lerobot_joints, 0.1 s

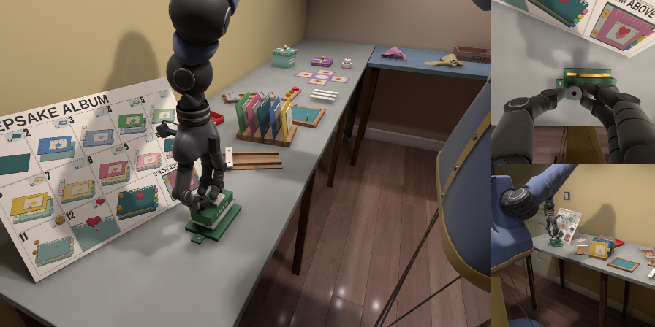R joints 120 0 -127 113 -46 15 -70, 607 120 96, 0 -1 -100, -3 -100 1, 28, tips 0 -26 176, 15 25 178, -15 24 178. Torso joints 660. Base. Camera 303 552 509, 36 -77 -54, -90 -43 1
{"j1.pos": 120.4, "j2.pos": 0.4, "j3.pos": -127.2, "j4.pos": 113.1, "j5.pos": -46.0, "j6.pos": 15.1, "j7.pos": -69.7, "grip.pos": 18, "thumb_x.pos": 0.0, "thumb_y.pos": -25.9, "thumb_z.pos": 176.5, "index_x.pos": 15.2, "index_y.pos": 24.5, "index_z.pos": 177.8, "middle_x.pos": -15.2, "middle_y.pos": 24.3, "middle_z.pos": 178.1, "t1.pos": 659.8, "forward.pos": 0.0, "left.pos": 0.0, "turn_left.pos": 0.0}

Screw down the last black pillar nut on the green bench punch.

{"j1.pos": 122.5, "j2.pos": -1.2, "j3.pos": -129.6, "j4.pos": 113.5, "j5.pos": -42.4, "j6.pos": 15.8, "j7.pos": -94.0, "grip.pos": 18, "thumb_x.pos": 0.0, "thumb_y.pos": -26.0, "thumb_z.pos": 176.4, "index_x.pos": 15.2, "index_y.pos": 23.8, "index_z.pos": 177.7, "middle_x.pos": -15.2, "middle_y.pos": 24.4, "middle_z.pos": 178.0, "t1.pos": 660.3, "forward.pos": -0.1, "left.pos": 0.0, "turn_left.pos": 0.0}
